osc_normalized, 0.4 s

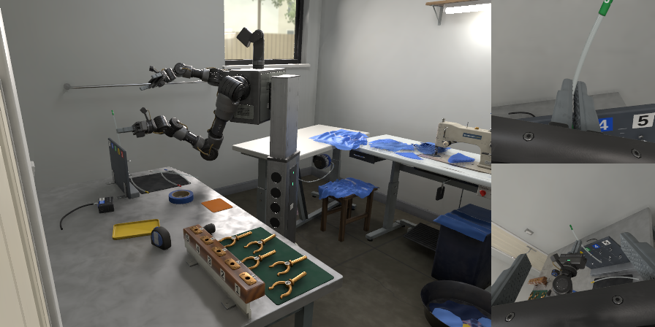R 648 219 479, -8 99 -14, 82 -2 -57, 110. L 498 594 285, 48 88 -3, 81 -46 -36, 4. Base. Camera -805 1745 641, 45 -84 -30, -88 -47 0

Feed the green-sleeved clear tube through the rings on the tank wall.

[0.000, 0.000, 0.000, 0.000, 0.000, 0.000, -1.00, -0.077, 0.031, -0.256, -0.053, -0.157, 0.006, 1.00, -0.002, 0.000, 0.000]
